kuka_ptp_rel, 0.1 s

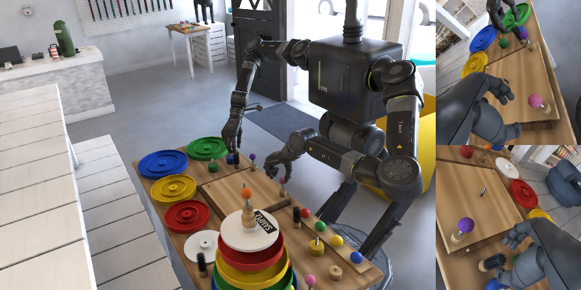R joints 48 86 -83 123 56 -25 15, 329 -304 105, 0 1 -100, 80 60 1, 39, tips 15 20 124, 24 74 126, 6 74 125, -10 40 66, -22 39 60. L joints 54 41 -80 124 51 -56 13, 319 21 132, 0 -1 -100, -35 94 -1, 39, tips 15 -20 124, 24 -74 125, 6 -74 125, -10 -40 66, -21 -39 60. Torso joints 317. Base. Camera 890 879 845, -33 -81 -48, -90 42 -10

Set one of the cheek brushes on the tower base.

L: PTP_REL {A1 -0.85, A2 4.34, A3 0.52, A4 0.38, A5 1.18, A6 2.12, A7 -1.22}
L: GRIP(38.7)
